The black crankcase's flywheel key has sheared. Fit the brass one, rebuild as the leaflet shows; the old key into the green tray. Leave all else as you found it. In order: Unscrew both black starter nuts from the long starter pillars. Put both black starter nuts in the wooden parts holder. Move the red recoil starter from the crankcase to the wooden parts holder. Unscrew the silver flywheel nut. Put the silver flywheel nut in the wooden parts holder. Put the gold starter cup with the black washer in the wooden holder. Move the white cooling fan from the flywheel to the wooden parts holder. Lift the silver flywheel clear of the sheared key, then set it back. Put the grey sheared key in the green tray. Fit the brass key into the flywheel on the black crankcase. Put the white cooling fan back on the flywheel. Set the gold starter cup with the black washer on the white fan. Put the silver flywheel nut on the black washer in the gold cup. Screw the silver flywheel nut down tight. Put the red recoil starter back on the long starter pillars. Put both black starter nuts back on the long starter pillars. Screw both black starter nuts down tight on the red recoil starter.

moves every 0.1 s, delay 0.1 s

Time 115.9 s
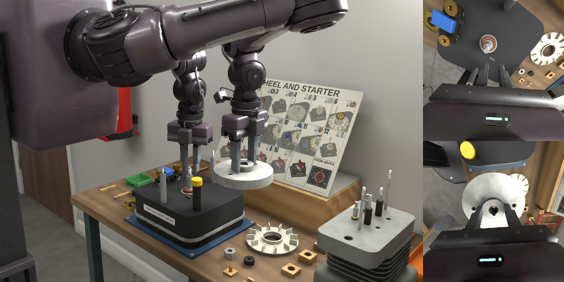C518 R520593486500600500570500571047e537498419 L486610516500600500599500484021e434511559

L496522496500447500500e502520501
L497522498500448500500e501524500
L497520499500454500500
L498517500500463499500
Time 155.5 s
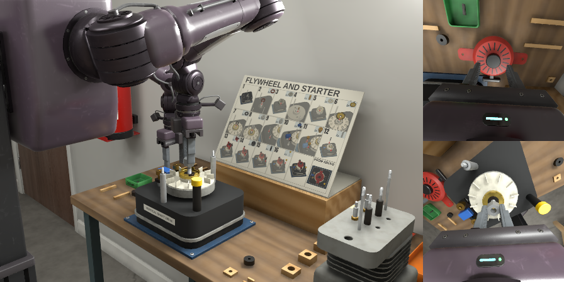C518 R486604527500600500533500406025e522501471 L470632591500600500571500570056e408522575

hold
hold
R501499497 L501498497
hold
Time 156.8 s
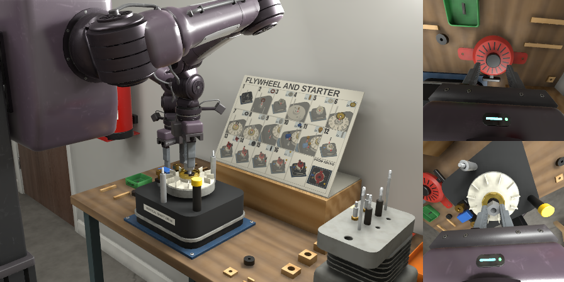C518 R486608527500600499533500406025e522503472 L470632591500600500571500570056e408522575

R500503498
hold
hold
R499502499501525500500
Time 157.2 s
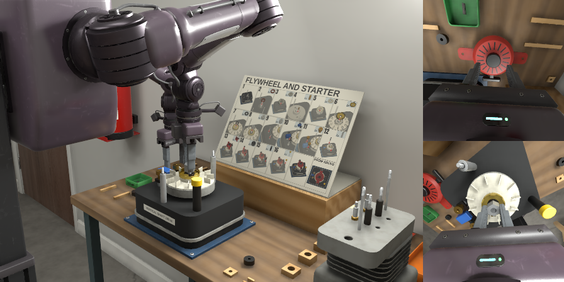C518 R486608527500600499533499406025e522503472 L470632591500600500571500570056e408522575

R499502499501550500500
R499502499501558500500
R499502499500559500500
R499502499500559500500e501507500
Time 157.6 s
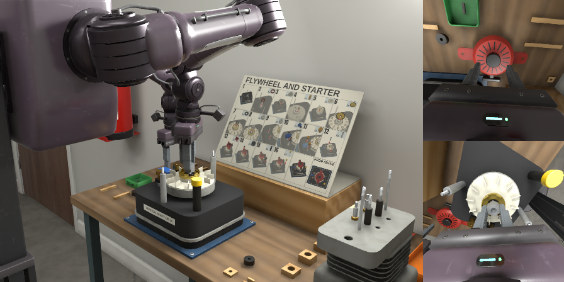C518 R486608527500600499454499411025e524510471 L470632590500600500571500570056e409522575

R499502499500559500500
R499502499500560499500e500502501
R499502499500560500500e499503502
R499502499500559500500e498499502
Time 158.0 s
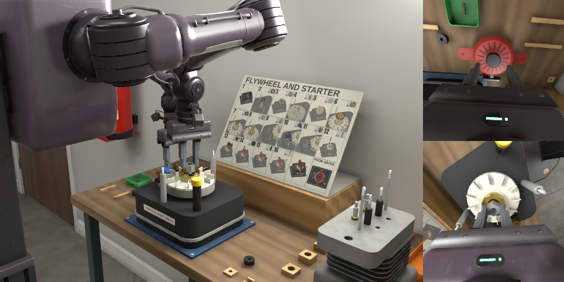C518 R486608527500600500402500480025e524511471 L470631591500600500571500570056e409521575

R499502499500559500500
R499502499500559500500e500504501
R499502499500559500500e499502502
R499502499500559500500e498499502
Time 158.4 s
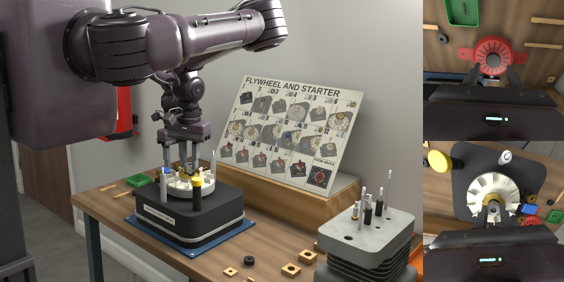C518 R486608527500600500423500564025e525511470 L470631591500600500571500570056e409521575

R499501499500559500500e499501501
R499501499500559500500e499502502
R499501499500559500500e499503502
R499501499500559500500e498500502
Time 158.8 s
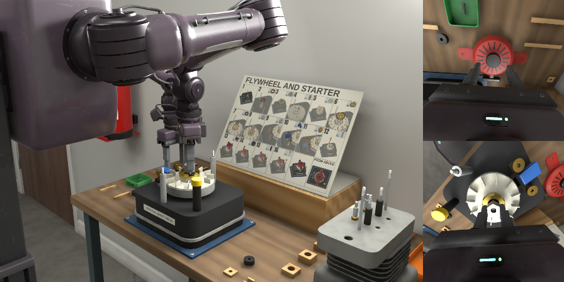C518 R486608527500600500502500600025e525511470 L470631591500600500571500570056e409521575

R499501499500559500500e499504501 Le504501498
R499501499500559500500e499502502
R500501499500559501500e500502500
R499501499500559501500e499500501
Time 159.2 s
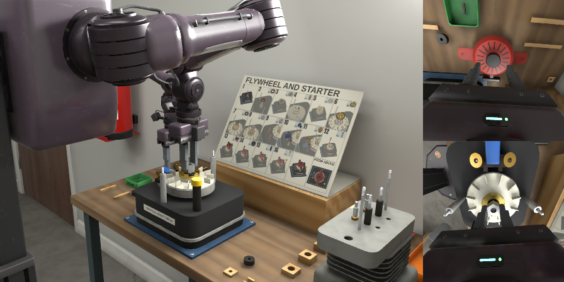C518 R486608527500600500580500560025e525511470 L470632590500600500571500570056e409521575

R499501499500559500500e500504501
R499501499500559500500e499502502
R499502499500555501517e501503500
R499502499500534500500
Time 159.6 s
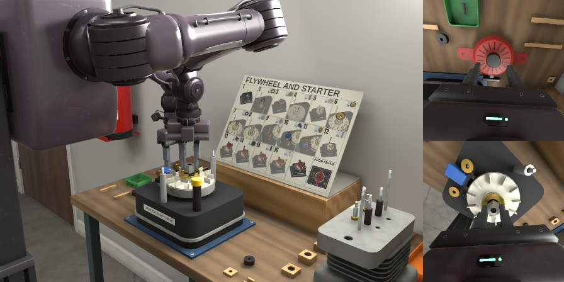C518 R486609527500600500598500478025e525511471 L470631591500600500571500570056e409521575

R500501499500512500500
hold
hold
R499499498
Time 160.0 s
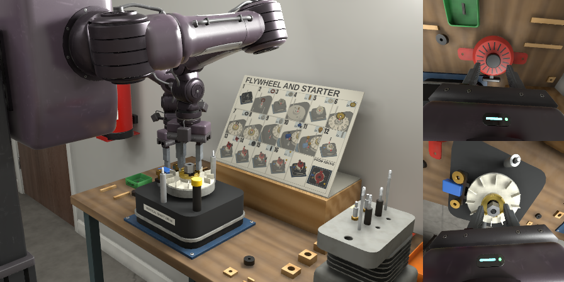C518 R486609527500600500595500468042e525512471 L470632591500600500571500570056e409521575

R499499498500496500500
R499499498500476500500
R500499499500454500500e496489503
R500499499500445500500
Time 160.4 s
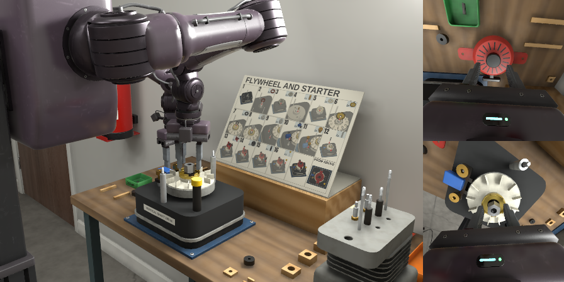C518 R486609527500600500600500503042e524509471 L470632591500600500571500570056e409521575

R500499499500443500500e495485503
R500499498500443500500
R500499498500443500500e493485504
R499499499500443500500
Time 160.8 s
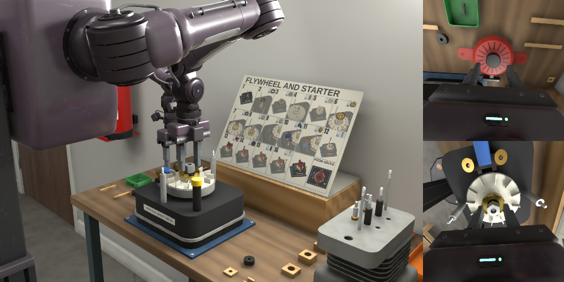C518 R486609527500600500562500579042e521503472 L470632591500600500571500570056e409521575

R500499499500443500500e490483505
R500499498500444501500
R500499498500444501500e490484504
R500500498501443500500
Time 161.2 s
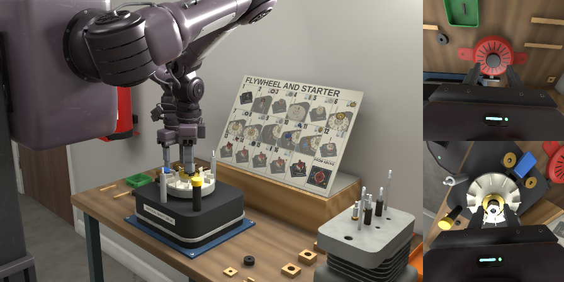C518 R486609527499600499480501598042e517495474 L470632591500600500571500570056e409521575

R500499499501443500500
R499499499500443500500
R500499499500443500500e492493504
R500499498500443500500e499500501
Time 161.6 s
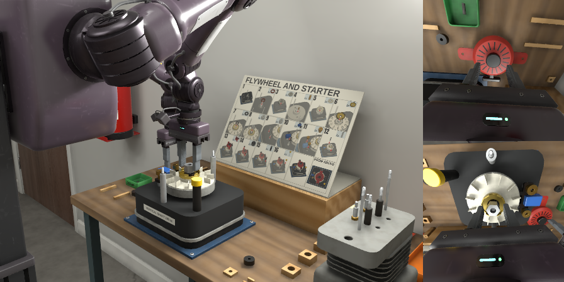C518 R486609527500600499412500547042e513490476 L470632591500600500571500570056e409521575

R500499498501443500500e502503500
R500499498500443500500e500502501
R500499499500443500500e500502501
R500499499500443500500e501504501
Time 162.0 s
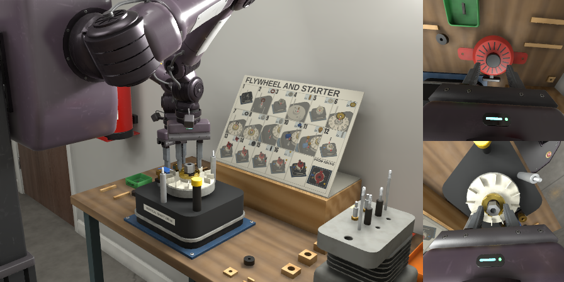C518 R486609527500600500407500463042e513490476 L470632591500600500571500570056e409521575

R500499498500443500500
R500500498500443500500e498499501
R500499499500443500500e502503500
R500499499500443501500e500501501
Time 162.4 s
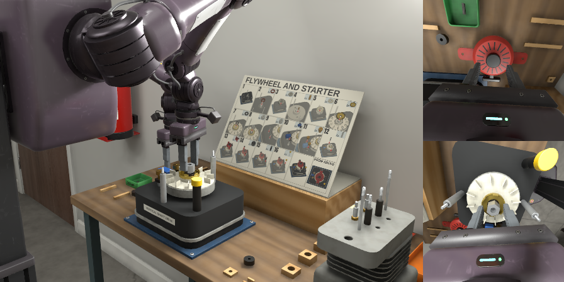C518 R486608527501600500469500405042e513490476 L470632591500600500571500570056e409521575

R500499499500447501474e500502501
R500500499500468500500
R500500498500489500500
hold
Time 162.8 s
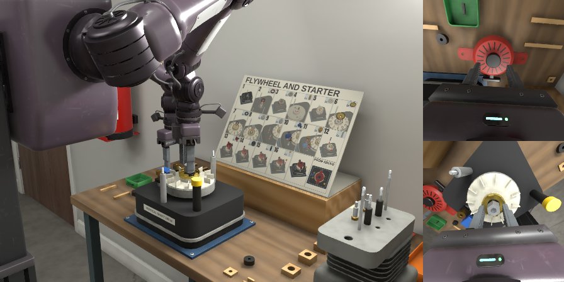C518 R486609527500600500519500402026e512489476 L470632591500600500571500570056e409521575

hold
hold
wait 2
R500499499500525500500
R500499499500550500500
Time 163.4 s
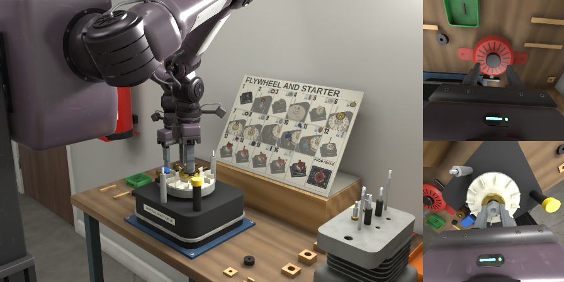C518 R486609527500600500514500401025e514491475 L470632591500600500571500570056e409521575

R500499499500558500500
R500499499500559500500
R499499499500559500500
R499499499500558500500
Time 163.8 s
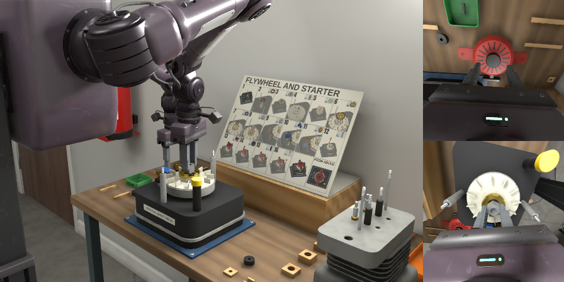C518 R486609527500600500432500426025e519499473 L470632591500600500571500570056e409521575

R499499499500558500500
R499499499500559500500
R499499499500559500500e505514498
R499499499500558500500
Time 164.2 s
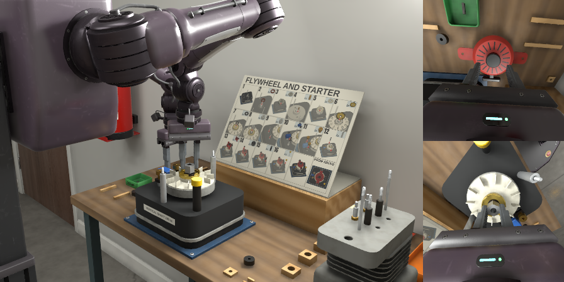C518 R486609527500600500400500507025e523506471 L470632591500600500571500570056e409521575

R499499499500558500500
R499499499500559500500e503512499
R499499499500559500500e500503501
R499499499500558500500e500503501
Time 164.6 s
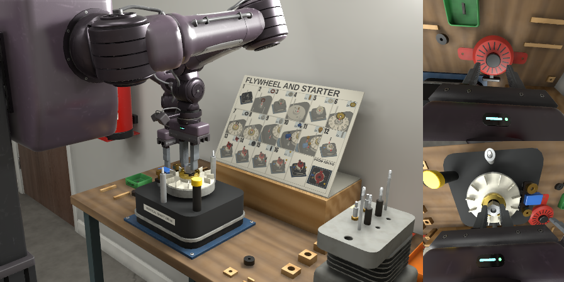C518 R486609527500600500443500582025e524510470 L470631591500600500571500570056e409521575

R499499499500558500500e499500501
R499499499500559500500e499500501
R499499499500559500500e499500501
R499499499500559501500e500501500
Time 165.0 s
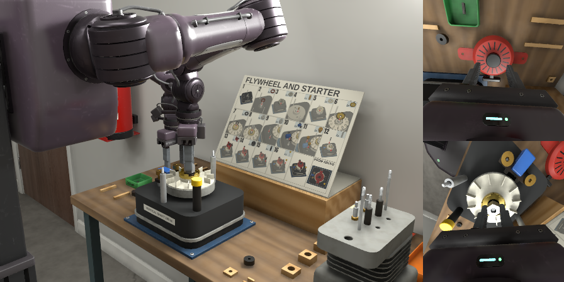C518 R486609527500600500529500596025e524511470 L470632591500600500571500570056e408521575

R499499499500558500500e500501501
R499499499500558500500e500502501
R499499499500559501500e500500500
R499499499500559500500e501503500
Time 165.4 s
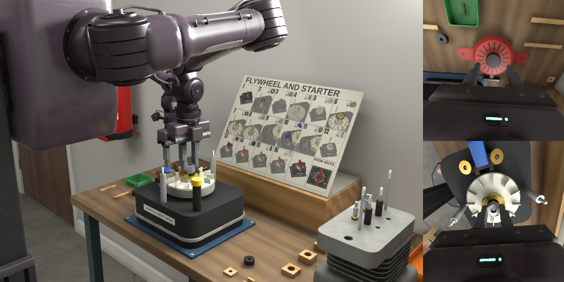C518 R486609527500600500593500538025e524511471 L470632591500600500571500570056e409521575

R499499499500559500500e501502500
R500499499500555501517
R500499499500534500500e500504500
hold
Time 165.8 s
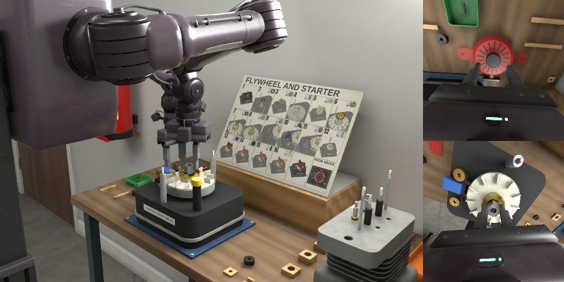C518 R486609527500600500591500458025e525512471 L470632591500600500571500570056e409521575

hold
R499499499501500500500
hold
R500499498500496500500
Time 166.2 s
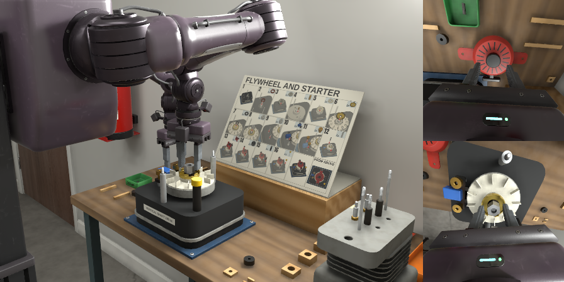C518 R486609527500600500589500454042e525512470 L470632591500600500571500570056e409521575

R500499498500476500500
R500499498500454500500
R500500498500445500500e495487504
R500500499500443500500
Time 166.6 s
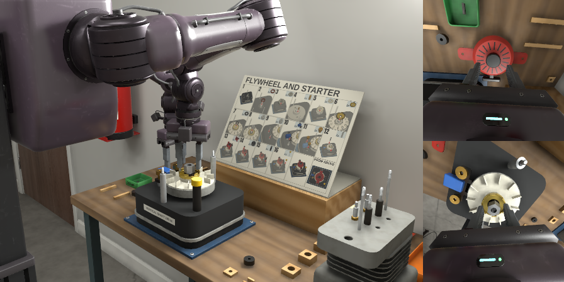C518 R486609527500600500600500499042e524508471 L470632591500600500571500570056e409521575

R500499499500443500500e493485505
R500499499500443500500
R500499498500443500500e491484505
R500499498500443500500
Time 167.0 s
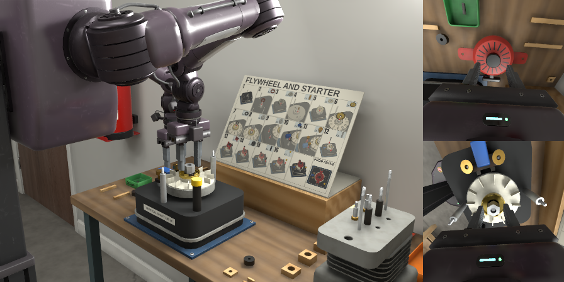C518 R486609527500600500565500576042e521501473 L470632591500600500571500570056e409521575

R499499499501443500500
R499500498500443500500e489483505
R500499498500443500500
R500499499500444500500
